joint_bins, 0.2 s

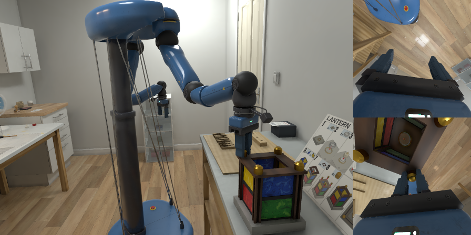R joints 96 45 63 0 -108 165, 14 -807 206, 0 0 -100, -99 -15 0, 24. L joints 9 -25 134 0 -109 -9, 271 244 102, 0 0 -100, 0 100 0, 94. Torso joints 787. Base. Camera -539 -1325 512, 49 84 -24, 85 -52 -5

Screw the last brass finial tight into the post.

128 128 129 128 128 123 105 128 128 128 128 128 128 255 128 128 128 128
